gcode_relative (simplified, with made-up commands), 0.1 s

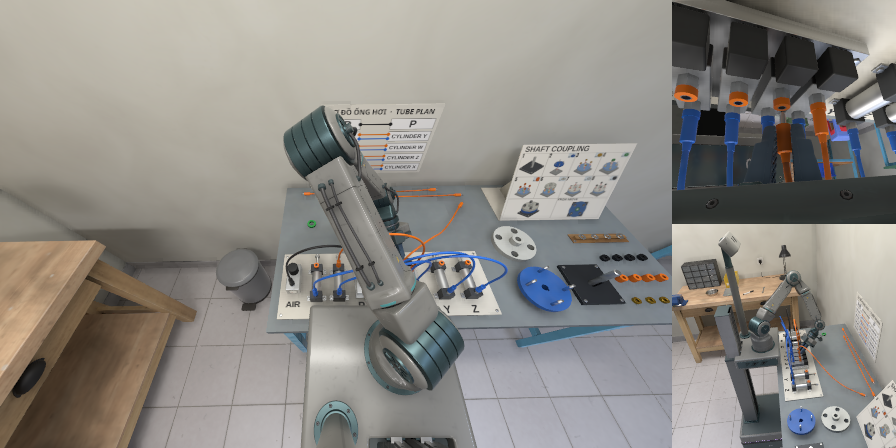R 314 -54 102, -65 -32 -69, 44 -90 0, 12. Base. Head 0 54. Camera -3 150 759, 58 0 -81, 0 -100 0

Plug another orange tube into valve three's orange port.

G91 G1 X-0.4 Y0.6 Z-1.1 A0.0 B0.0 C0.0 S0.4
